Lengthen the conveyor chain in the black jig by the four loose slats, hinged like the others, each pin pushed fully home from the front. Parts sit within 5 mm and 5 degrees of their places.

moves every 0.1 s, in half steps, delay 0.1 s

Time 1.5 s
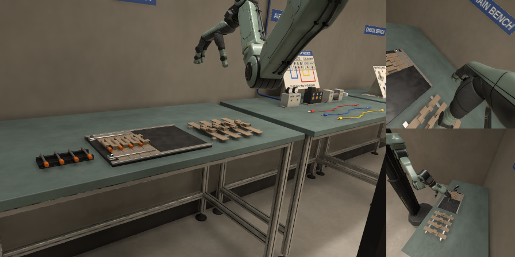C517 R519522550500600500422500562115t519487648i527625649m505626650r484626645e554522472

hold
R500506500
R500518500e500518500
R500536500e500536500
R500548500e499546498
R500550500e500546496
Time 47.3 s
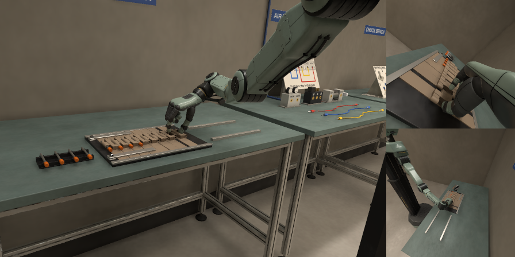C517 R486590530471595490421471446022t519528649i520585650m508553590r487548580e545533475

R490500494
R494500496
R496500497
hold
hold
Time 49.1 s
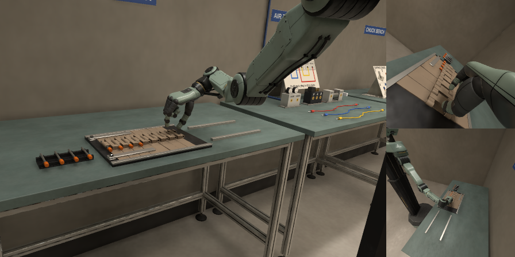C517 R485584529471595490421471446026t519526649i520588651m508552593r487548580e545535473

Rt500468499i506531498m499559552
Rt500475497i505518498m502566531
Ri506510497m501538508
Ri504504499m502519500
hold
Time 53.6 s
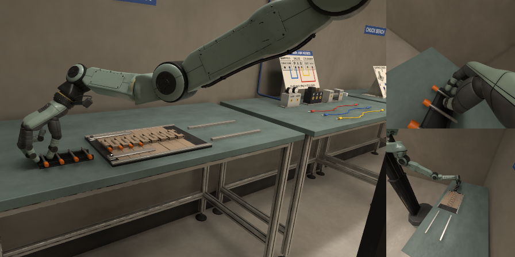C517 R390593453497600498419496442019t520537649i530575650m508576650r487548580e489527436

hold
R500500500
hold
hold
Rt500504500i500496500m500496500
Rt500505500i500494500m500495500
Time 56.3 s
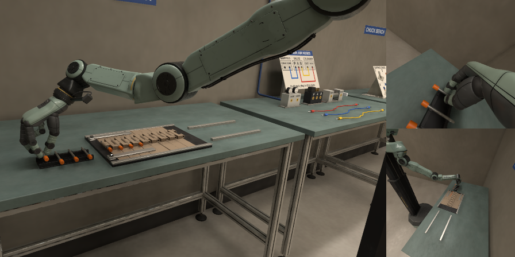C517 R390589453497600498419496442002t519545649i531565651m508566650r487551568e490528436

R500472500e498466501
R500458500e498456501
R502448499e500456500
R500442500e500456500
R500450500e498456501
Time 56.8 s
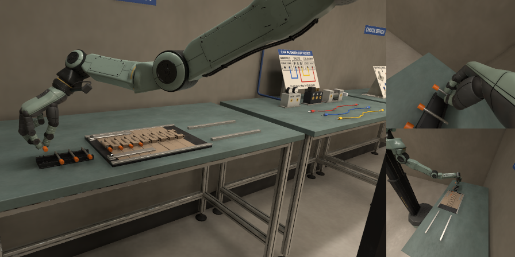C517 R390578453497600498419496442002t519545649i531565651m508566650r487551568e490517436

R500458500e498456501
R500458500e498456501
R500458500e500456500
R500456500e500456500
R500456500e500456500
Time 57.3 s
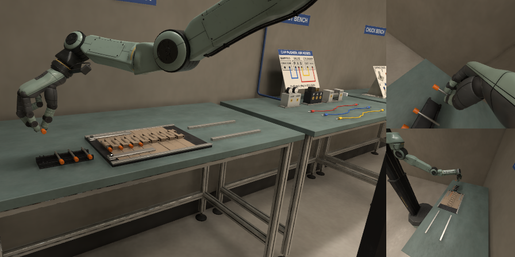C517 R390566453497600498419496442002t519545649i531565651m508566650r487551568e489505436

R500462500e500456500
R500474500e498460501
Re498478501
hold
hold
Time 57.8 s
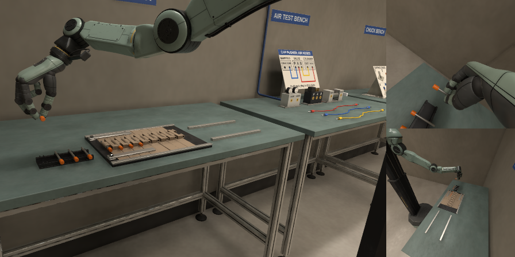C517 R390559453497600498419496442002t519545649i531565651m508566650r487551568e489497436

hold
hold
R523504511
R548512521497500499500
R569520533496498497500
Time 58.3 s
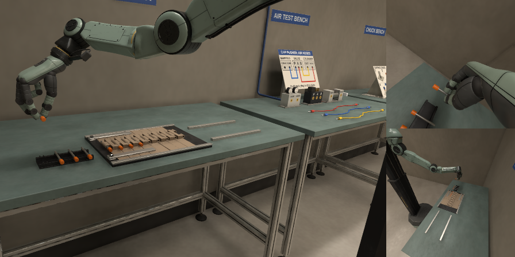C517 R392559454497600498419496442002t519545649i531565651m508566650r487551568e491499436

R582522540496498497500
R590524543496498495500
R589526541496498495500
R587526542496498495500
R587528542495496494500
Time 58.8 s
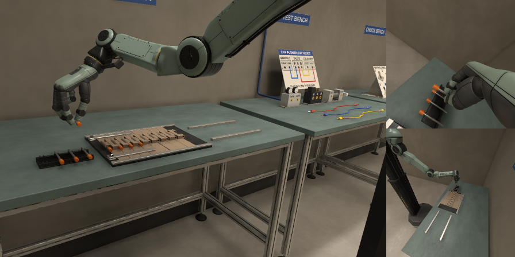C517 R416566465499600495419496441002t519545649i531565651m508566650r487551568e508515439

R588526544493496495500
R588524544493496495500
R589526541
R587526542496498495500
R589526541495498494500
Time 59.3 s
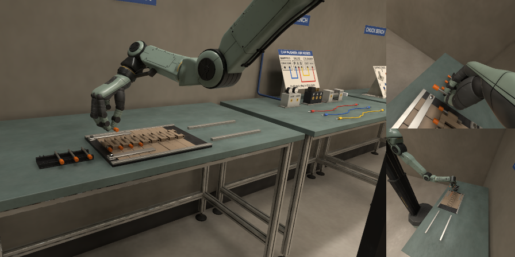C517 R441573477503599490421496439002t519545649i531565651m508566650r487551568e520520444

R587524542495496494500
R587526542495496494500
R587528542
R584534539497498495500
R575542535
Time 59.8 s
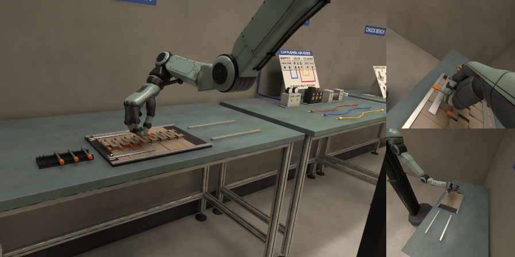C517 R465581488506599486422496437002t519545649i530565651m508566650r487551568e530522449

R545548523498498496500
R515548508
R500528500
R497508499
hold
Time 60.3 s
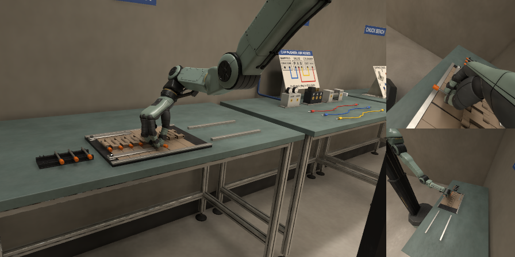C517 R473591492509598484423497436002t519545649i530565651m508566650r487551568e531520452

hold
R499500507500496500500
R496502511500492500500
R495500512500494500500
R494500510
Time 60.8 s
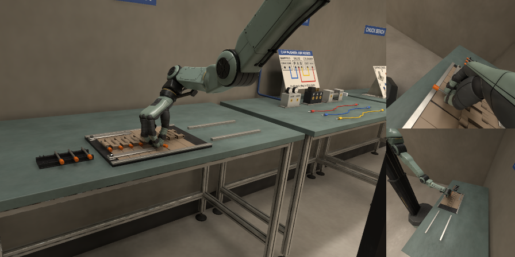C517 R473591493509598485425497434002t519545649i530565651m508566650r487551568e529517455

R494498510
R495500507
R495500507
R495500507
hold
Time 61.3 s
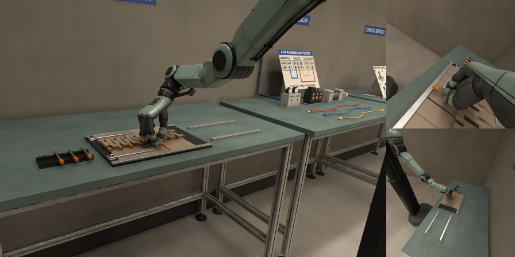C517 R471591496509598485425497433002t519545649i530565650m508566650r487551568e527513458

hold
hold
Rt501505498i499496498m500498499
R499498503t500499500i500499500m500499500
Ri500501500m500501500
Rt500499500
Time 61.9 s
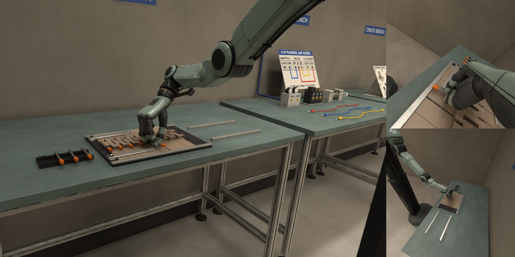C517 R471592496509598485425497433004t520544649i531566651m508567650r487551568e527513458

Rt500499500m500501500
Ri500501500m500501500
R500500500t500495500i500505500m500505500r500500501
Rt500493500i500511499m500508499r500498505
Rt500495500i500508499m500506500r500499506
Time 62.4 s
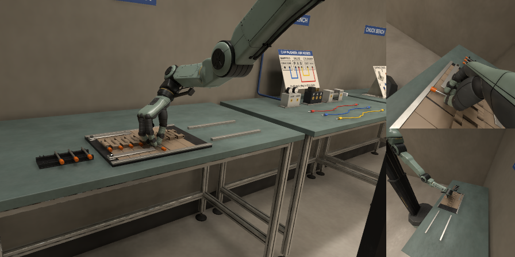C517 R471591496509598485425497433011t519541649i531570651m508571650r487551568e527513458

Ri500504500m500503500r500499506
Rr500499506
Ri500499500r500499505
R502492499r500499504
R506476495502500499500
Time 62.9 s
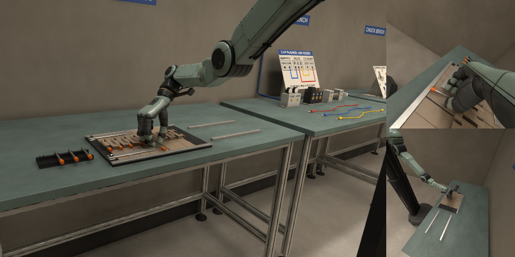C517 R471591496509598485425497433019t519537649i531575650m508576650r487549578e527513458

R516472488505502496500
R530486474508504494500
R538498468509506491500
R541500466509506491500
R546500462510506488500
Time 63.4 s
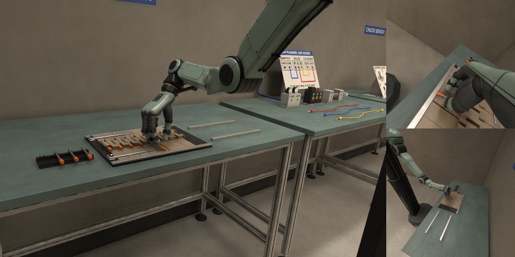C517 R478587491514599491423505436019t520537649i531575650m508576650r487549579e535526445

R554502456513508485500
R544512463510506488500
R527524478505504493500
R507522496
R494510510501500497500
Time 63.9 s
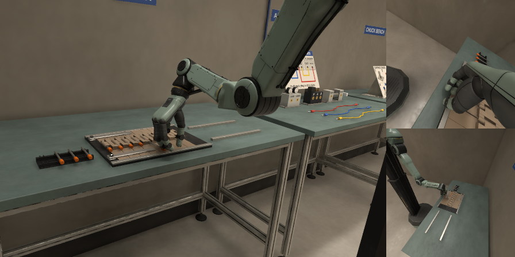C517 R489590483522598499421517442019t520537649i531575650m508576650r487549579e542534433

R483502515
R476500514
R465498519
R453500532
R450502544
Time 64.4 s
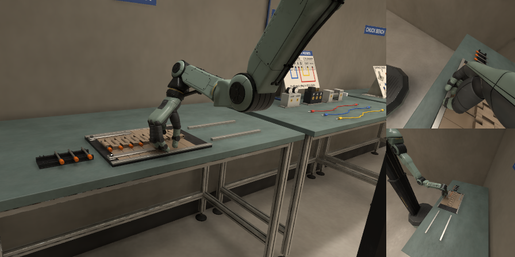C517 R482590488523597499421518441019t520537649i531575650m508575650r487549579e535529440

R456500551
R469498542
R485498523
R494498510
R498498505
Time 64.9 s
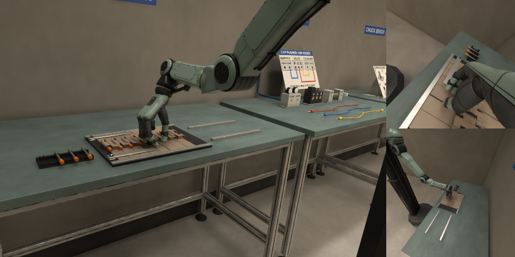C517 R473591498523597498421518441019t520537649i531575650m508576650r487549579e529520450

R499500503
hold
R498500501
hold
hold
R500490500m500499500
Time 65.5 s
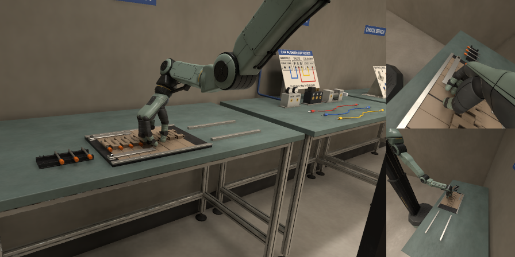C517 R473591498522597499421517441020t520537649i531575650m508576650r487549579e529520450

R501474497
R480468486499500503500m500499499
R448474472498500505500
R426484463499500507500
R415492459500502509500
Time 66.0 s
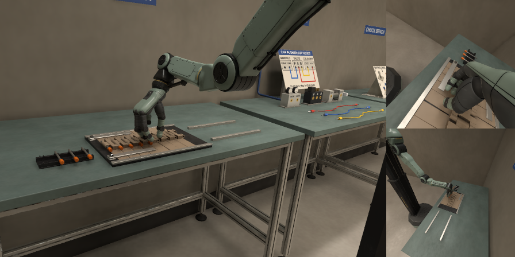C517 R468585495520598499421515441019t520537649i531575650m508575649r487549579e527521448

R412498456499502512500m500501501
R413500458500500513500
R413500458501500515500
R413500458501502515500
R412500456500502513500
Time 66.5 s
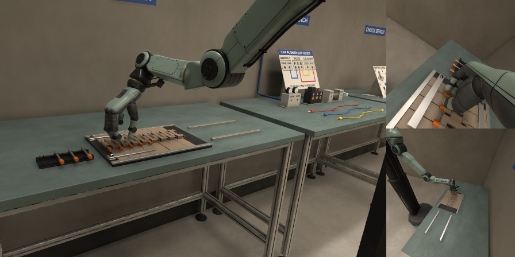C517 R441584482509600498419506442020t520537649i531575650m508576650r487549579e516518444

R412500456500500513500
R413500458500500513500
R414500460499502512500
R428504466500502509500
R448512476501500506500
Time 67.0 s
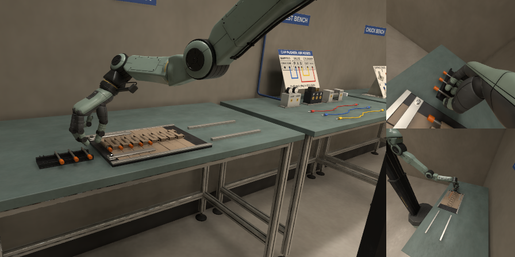C517 R417584471499600498418498443020t519537649i531575650m508576650r487549579e504510442

R471512487
R491504495
hold
hold
R512506510
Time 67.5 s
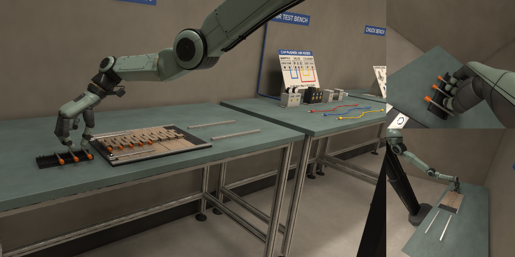C517 R411586468497600498418497442020t520537649i531575650m508576650r487549579e502507442

R522514518
R524520517
R517522512
R508524507
R504522503
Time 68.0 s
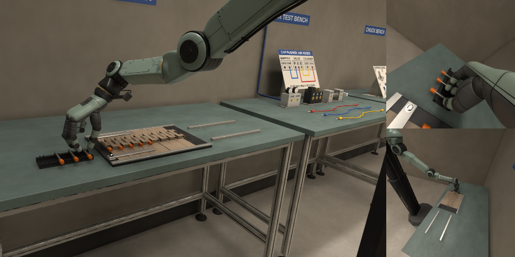C517 R416591471497600498418496443020t520537649i531575650m508576650r487549579e503507444

R500516500
R500510500
hold
hold
hold
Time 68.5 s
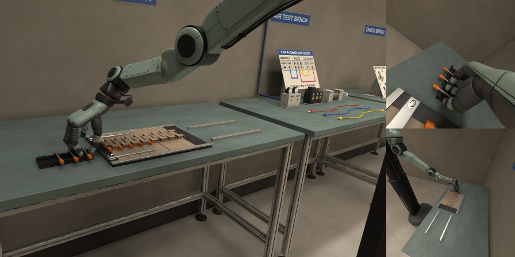C517 R416594472497600498418496443020t520537649i531575650m508576650r487549579e502505445

hold
Rt500504500i500496500m500496500
Rt500506500i500495500m500494500
Rt500506500i500495500
Rt500505500i500494500m500494500
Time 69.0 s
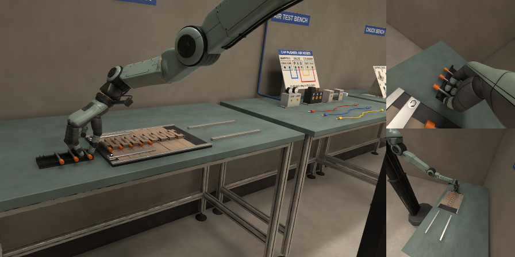C517 R416594472497600498418496442013t520540649i531572650m508572650r487549579e502505445

Rt500505500i500495500m500494500
Rt500505500i500494500m500494500
Rt500502499i500499499m500499499
Rt500506498i499497499m500498498r500500499
Rt501510496i499496498m500496497r500500497
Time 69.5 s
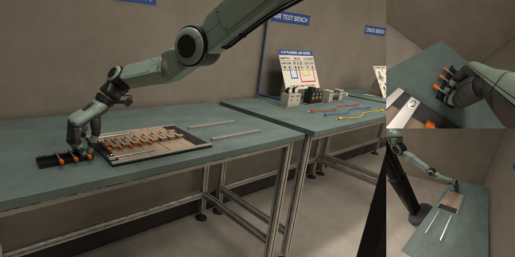C517 R416594472497600498418496442004t520544649i531566650m508567651r487549579e502505445

Rt501511496i499495498m499495497r500500496
R500498500
R500494500r500500497
R500488500m500495498r500500497
R500482500r500500497
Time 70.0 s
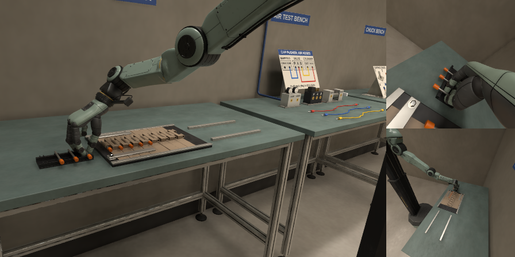C517 R416593472497600498418496442002t520546648i531566650m508566649r487549574e503507445

R500480500r500501497
R502484499
R500488500r500501497
hold
Rr500501497
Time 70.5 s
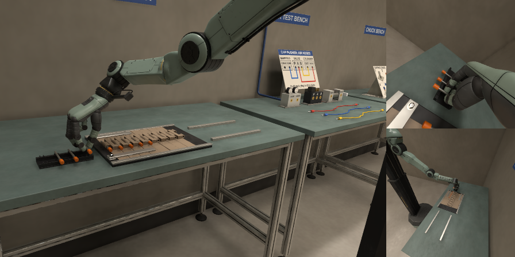C517 R416589472497600498418496442002t520546648i531566650m508566650r487550570e505509443

hold
hold
R519486506
R541476516499500498500
R571484527496500497500
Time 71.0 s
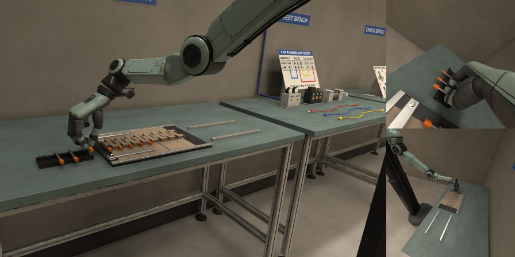C517 R420586473497600498418497442002t520546648i531566650m508566650r487551568e509513442

R592494537496500495500
R603502541495500494500
R603502541494498492500
R603502541494498492500
R601500542494500492500
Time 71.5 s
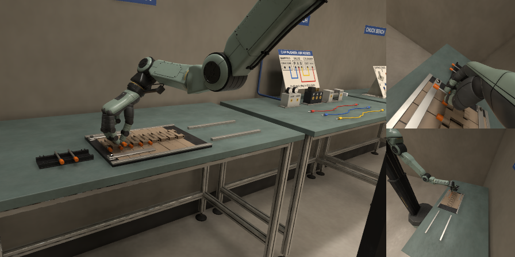C517 R447585484502600494418498442002t520546648i531566650m508566650r487551568e523521444

R603502541493500490500
R603500543493498490500
R603502543494498492500
R597506539495500494500
R569522527
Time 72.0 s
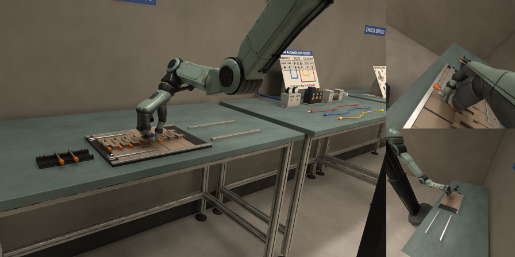C517 R474586495507599488418499442002t520546648i531566650m508566650r487551568e534523449

R538536515498500496500
R516528506
hold
R500500500
hold
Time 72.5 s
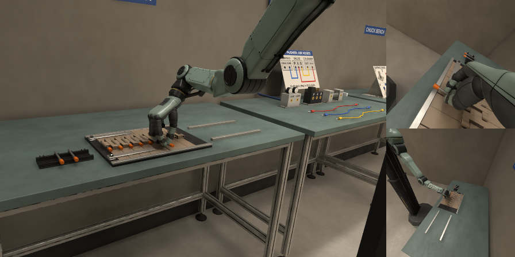C517 R479591497509599487418500442002t520546648i531566650m508566650r487551568e536523451

hold
R497500504
R493500508500502500500
R492500511
R494500510
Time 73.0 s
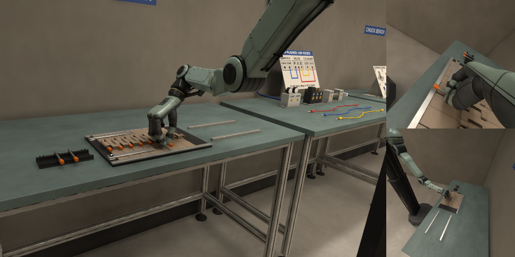C517 R479591498509599487418500443002t520546648i531566650m508566650r487551568e535521452

R494500510
R493500508
R493500508
R495500507
R498500505
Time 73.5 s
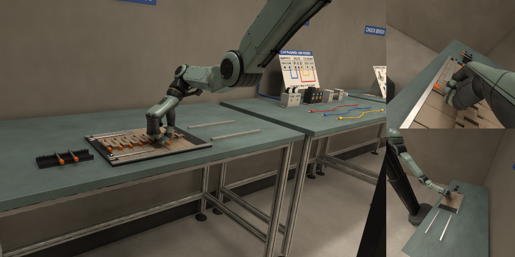C517 R477592500509599487418500443002t520546648i531566650m508566650r487551568e533518455

R499498503
hold
R498500501
hold
hold
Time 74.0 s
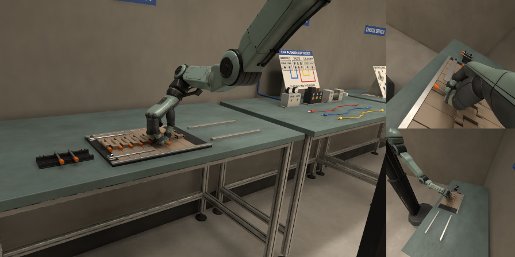C517 R477592501509599487418500443002t520545648i531566650m508566650r487551568e533518456

Rt501507498m500497499r500501500
Rt500503500i500499500m500499500
Rt500499500i500501500m500501500r500499500
Rr500499500
Rt500499499m500501499
Ri500501500m500501500
